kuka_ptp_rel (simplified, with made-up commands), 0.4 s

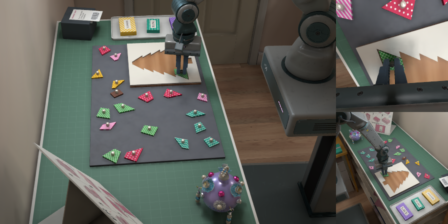R joints 25 30 18 127 -21 26 -72, 450 -68 33, 0 0 -100, 99 -15 0, 9. Torso joints 546. Camera 600 1119 924, -7 -74 -67, -100 7 3

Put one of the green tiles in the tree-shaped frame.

PTP_REL {A1 -0.56, A2 -0.08, A3 -0.05, A4 0.13, A5 0.01, A6 -0.07, A7 0.53}
GRIP(5.7)
